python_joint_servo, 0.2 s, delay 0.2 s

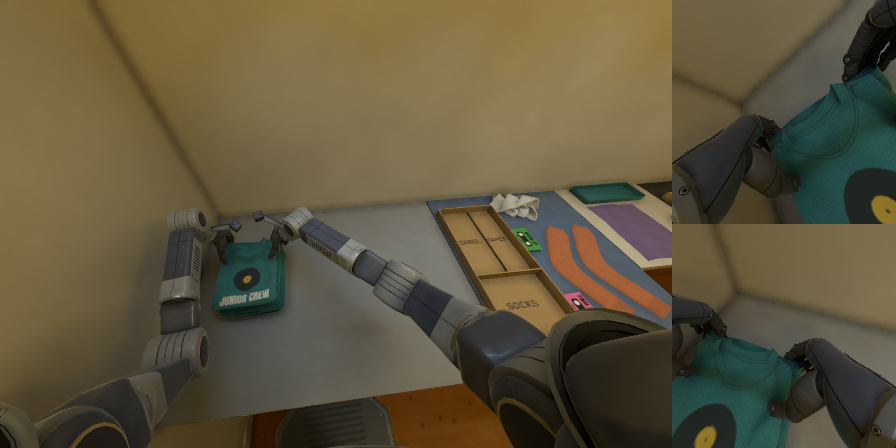R joints -13 49 -44 44 33 -51 55, 580 151 91, -22 50 -84, 97 -1 -26, 54, tips 15 12 124, 21 81 125, 4 82 126, -13 83 122, -27 84 109. L joints 21 37 -16 63 11 -77 -9, 582 301 86, -26 4 -96, -96 1 26, 52, tips 15 -13 124, 21 -80 125, 4 -80 125, -13 -81 122, -28 -82 109. Torso joints 683. Base. Camera 110 -9 741, 65 -9 -76, -14 -99 0
right.servo_j([-0.228, 0.861, -0.767, 0.771, 0.581, -0.881, 0.966])
right.gripper.move(0.054)
right.move_thumb(0.015, 0.012, 0.124)
right.move_index(0.021, 0.081, 0.125)
right.move_middle(0.004, 0.082, 0.126)
right.move_ring(-0.013, 0.083, 0.122)
right.move_little(-0.027, 0.084, 0.109)
left.servo_j([0.368, 0.650, -0.272, 1.093, 0.186, -1.340, -0.154])
left.gripper.move(0.052)
left.move_thumb(0.015, -0.013, 0.124)
left.move_index(0.021, -0.080, 0.125)
left.move_middle(0.004, -0.080, 0.125)
left.move_ring(-0.013, -0.081, 0.122)
left.move_little(-0.028, -0.082, 0.109)
torso.move(0.683)
base.move(0.000, 0.000, 0.000)

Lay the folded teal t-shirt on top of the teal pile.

right.servo_j([-0.225, 0.849, -0.776, 0.771, 0.545, -0.832, 0.972])
right.gripper.move(0.055)
right.move_ring(-0.014, 0.089, 0.122)
left.servo_j([0.373, 0.626, -0.267, 1.120, 0.191, -1.289, -0.161])
left.gripper.move(0.053)
left.move_thumb(0.015, -0.012, 0.124)
left.move_index(0.021, -0.081, 0.125)
